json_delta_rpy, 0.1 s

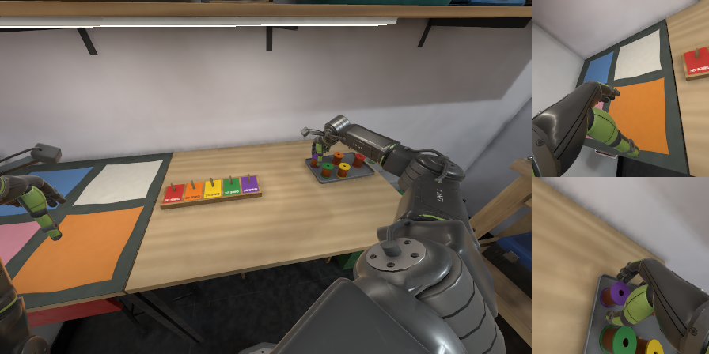R 478 -662 865, 0 0 -100, 76 -66 1, 64, tips 15 8 124, 24 86 125, 6 87 125, -10 40 66, -21 39 60. L 573 138 1009, 0 0 -100, -100 0 0, 96, tips 15 12 123, 21 -106 124, 4 -106 125, -13 -107 122, -28 -104 102. Base. Head -39 40. Camera 88 -57 1335, 59 -48 -65, -63 -78 0

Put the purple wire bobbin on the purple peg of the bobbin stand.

{"right": {"grip": 0.65, "thumb": {"thumb_x": -0.2, "thumb_y": 3.4, "thumb_z": 0.5}, "index": {"index_x": 0.0, "index_y": -2.6, "index_z": 0.0}, "middle": {"middle_x": -0.5, "middle_y": -2.3, "middle_z": 0.0}}}
